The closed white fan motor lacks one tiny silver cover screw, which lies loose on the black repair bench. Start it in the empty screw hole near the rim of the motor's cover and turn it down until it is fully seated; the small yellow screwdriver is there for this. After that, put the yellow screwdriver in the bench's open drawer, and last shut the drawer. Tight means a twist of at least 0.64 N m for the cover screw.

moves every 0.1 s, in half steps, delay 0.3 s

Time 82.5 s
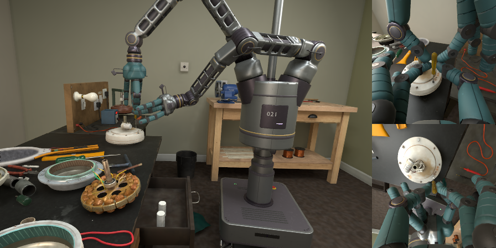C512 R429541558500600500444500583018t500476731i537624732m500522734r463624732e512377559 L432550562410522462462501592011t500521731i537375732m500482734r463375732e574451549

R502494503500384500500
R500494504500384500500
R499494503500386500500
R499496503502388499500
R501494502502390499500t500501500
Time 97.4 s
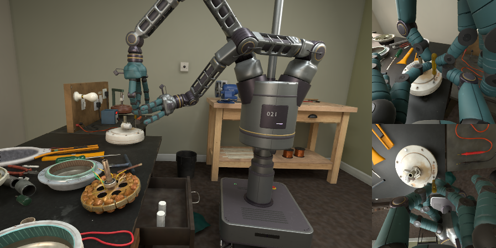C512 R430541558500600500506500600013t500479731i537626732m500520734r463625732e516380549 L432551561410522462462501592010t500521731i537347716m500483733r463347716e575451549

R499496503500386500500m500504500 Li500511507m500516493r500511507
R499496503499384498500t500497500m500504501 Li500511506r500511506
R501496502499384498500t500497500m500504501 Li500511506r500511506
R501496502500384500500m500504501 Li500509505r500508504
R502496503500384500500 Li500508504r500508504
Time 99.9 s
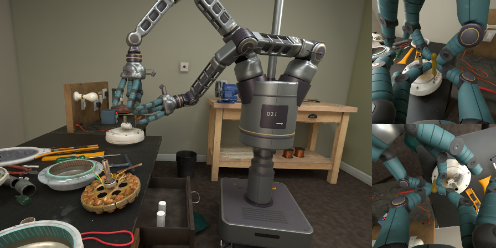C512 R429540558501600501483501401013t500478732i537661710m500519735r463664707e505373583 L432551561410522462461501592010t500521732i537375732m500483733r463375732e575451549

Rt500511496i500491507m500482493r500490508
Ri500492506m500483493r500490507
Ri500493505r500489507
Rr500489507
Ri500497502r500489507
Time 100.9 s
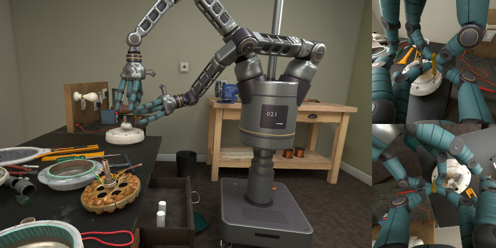C512 R429541558500600500483501402010t500479731i537642724m500518734r463633728e505373583 L432551561410522462461501592010t500521732i537375732m500483734r463375732e575451549

R504502500500586500500i500495503 Lt500502500m500498500
R505502501500612500500i500495503 Lt500502500m500498500
R505502501500618500500 Lt500504500m500497499
R505500501500618500500
R505500501500618500500 L501494502i500491495r500491495
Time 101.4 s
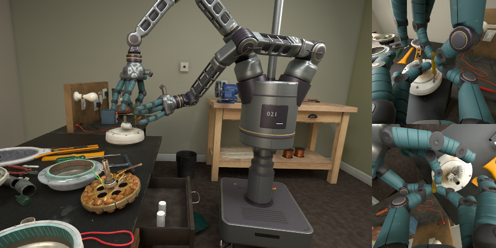C512 R429541558500600500429500430010t500480731i537635728m500518734r463624732e507373577 L432551561410522462462501592016t500524732i537375732m500479734r463374732e575451549

R504500500500618500500 L503494501i500478488m500498501r500478487
R504500500498618501500 Lt500501500i500474485r500471482
R504500500499618503500 Li500479486r500475484
R505500501501618502500 Li500481486r500483488
R504500500500618500500 Li500486489r500490492
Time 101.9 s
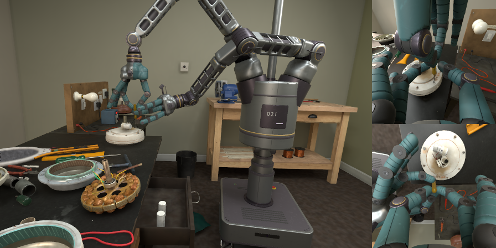C512 R429541558501600500402501519010t500480731i537634729m500518734r463624732e510375567 L432551561410522462461501592022t500526732i537357722m500476734r463356722e575451549

R503500498498618501500 Lr500494495
R504500500499618503500
R504500500501614502500 Li500498498r500498498
R503500498501578502500
R502500499501534502500
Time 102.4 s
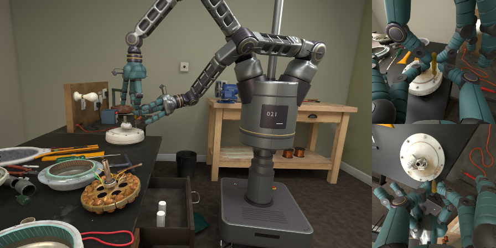C512 R430541558500600500471501596010t500480731i537634729m500518734r463624732e514378554 L432551561410522462461501592022t500527732i537337708m500476734r463337707e575451549

hold
hold
L501496502t500498500m500501500
Lt500495500m500505500
hold
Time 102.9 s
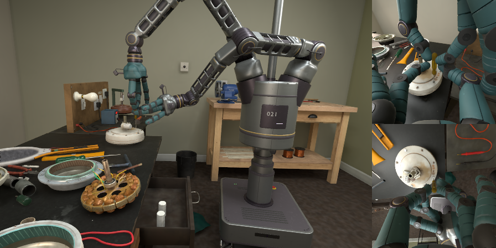C512 R430541558500600500506500600010t500480731i537634729m500518734r463625731e515380549 L432551561410522463462501592022t500527732i537336707m500476734r463336707e575451549

Lt500495500m500505500
Lt500499500m500501500
Lt500496498i500503503m500506497r500503502
Lt500492496i500510508m500513494r500510508
Lt500488495i500510508m500518492r500510508
Li500510508r500510508
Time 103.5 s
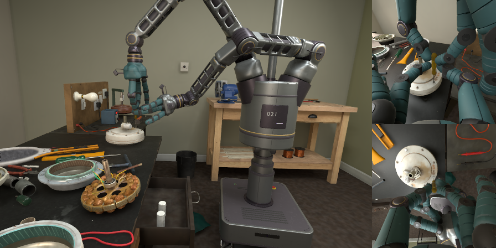C512 R430541558500600500505500600010t500480731i537634729m500518734r463624732e515380549 L432551561410522462462501592014t500522732i537336707m500480735r463336707e575451549

Li500510507m500516494r500510507
Li500510507r500510507
Li500511507r500511507
Li500511507r500511507
Rt500509497i500499500m500485495 Li500511506r500511506
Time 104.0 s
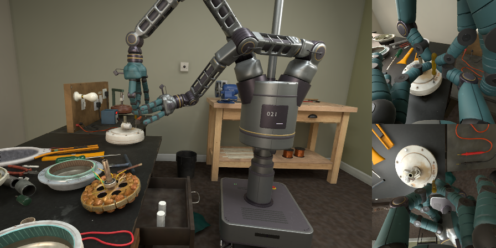C512 R430541558500600500505500600010t500480731i537634729m500518734r463624732e515380549 L432551561410522462462501592011t500521731i537352719m500482733r463352719e575451549

Rt500504499m500494498 Li500511506r500511506
Rt500499500i500501500m500501500 L504498502i500511506r500511506
Li500510505r500510505
R501500502500498500500t500498500m500501500
R501498502500462500500t500498500i500499500m500502500e488506507
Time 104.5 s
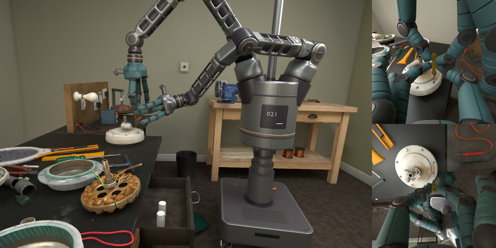C512 R430541558500600500505500600011t500480731i537633729m500519734r463624732e515380549 L432551561410522462462501592011t500521731i537368728m500482734r463368729e575451549

R500498500500416500500t500497500i500499500m500504500
R498496501500388500500t500497500
R498496504499382498500t500497500m500503500
R499496503499384498500t500497500m500503501
R499496503499384498500
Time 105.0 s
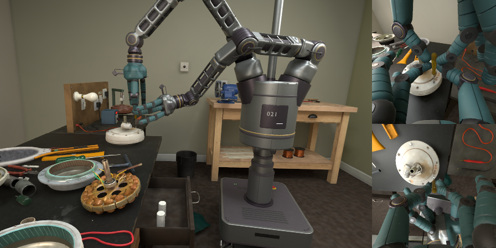C512 R430541558500600501466499594016t500477731i537633729m500521734r463624732e513378555 L432551561410522462461501592011t500521731i537375731m500482734r463375732e575451549

R501496502500384500500t500498500
R502496503500386500500m500499500
R502496503500386500500i500504498m500499500r500505498
R502494503499386498500t500500501i500517489m500501500r500520490
R501494502501386497500t500500501i500518488m500501500r500522488
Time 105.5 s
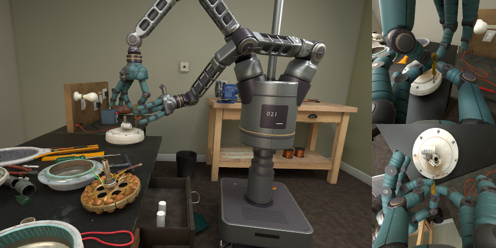C512 R429542558500600500401500513022t500474731i537634729m500524734r463624732e509374568 L432551561410522462461501592010t500521731i537375731m500482734r463375732e575451549

R499494503500386500500i500520486r500522487
R501496502500388500500t500499500i500515488r500520486
R500496504500390500500t500499500
R496496505501422502500
R498498504501468502500
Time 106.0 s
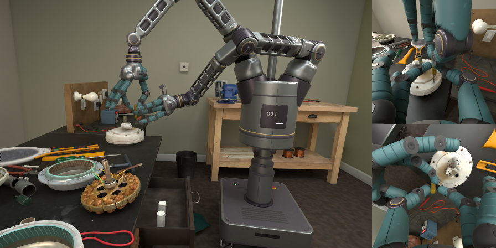C512 R429541557501600500450500414022t500474731i537656713m500524734r463652717e506373579 L432551561410522462462501592011t500521731i537375731m500482734r463375732e575451549

Rt500498501r500501499
R501500502498504501500
R502500503t500498502
hold
Ri500503497r500504496
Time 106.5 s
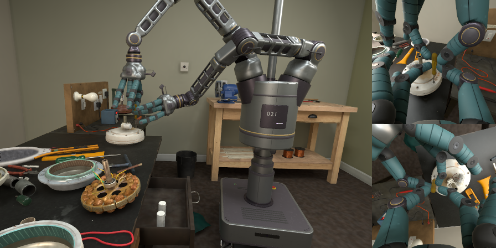C512 R429541558500600501483501401022t500474731i537661709m500524734r463660710e505373582 L432551561410522462461502592011t500521731i537375731m500482734r463375732e575451549

R502500503t500504501m500496501
R503500505m500496500
Rt500505500m500495500
R502500503t500504500m500494500
Rt500503499i500499502m500494498r500499502
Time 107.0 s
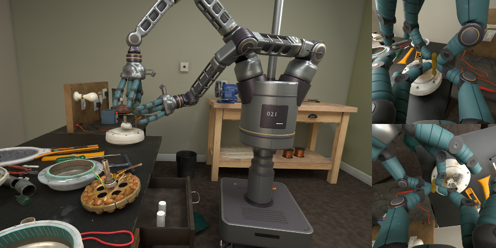C512 R429540558500600500483500402017t500477732i537664707m500522735r463663707e505373583 L432551561410522462461502592011t500521731i537375731m500482734r463375732e575451549

Rt500507497i500493506m500488495r500494505
Rt500511495i500490508m500482492r500490508
Rt500511495i500490508r500490508
Rt500511496i500490508m500482493r500490508 Lt500490496i500501501m500514494
R503500501i500490507r500490507 Lt500496499i500501500m500506498
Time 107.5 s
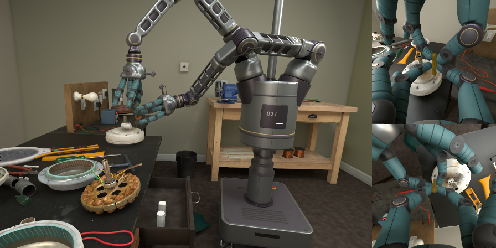C512 R429541558500600500483500402010t500480731i537658711m500519734r463658711e505373583 L432551561410522462461502592010t500521731i537375731m500482734r463375732e575451549

R503502501500502500500i500489507r500489507 Lt500501500i500499500m500499500
R503502501500534500500i500489507r500489507 Li500499500
R504502502500578500500i500489507r500489507e500512465 Lt500502500m500499500
R505502501498608501500i500489506r500489506 Lt500502500m500498500
R505502501498618501500i500489506r500489506 Lt500503500i500501500m500498500
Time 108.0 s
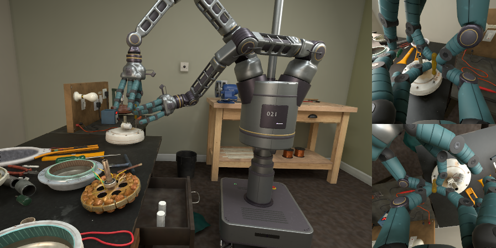C512 R428541558500600500475500403010t500480731i537643722m500518734r463643722e505373582 L432551561410522462461501592013t500523732i537374731m500481734r463375732e575451549

R505502501500620500500i500489505r500489506 L501492502m500498499
R505502501500618500500i500491504r500491505 Li500498498r500497499
R504502500500618500500 Lt500501500i500480489m500498500r500481490
R504502500500618500500 Lt500501500i500478488m500498501r500478488
R506502499500618500500 Lt500501500i500478487m500498501r500478487
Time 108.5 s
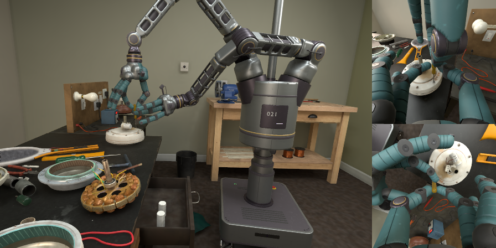C512 R429541558500600500404500472010t500481731i537627731m500519734r463627731e508374572 L432551561410522462462501592019t500525732i537375732m500478733r463374731e575451549

R506502499500618500500 Lt500501500i500481487r500480486
R504502500499618503500 Li500484488r500483487
R504500500499618503500e510528438 Li500487490r500488490
R504500500501618502500 Lr500493494
R503500498501618502500
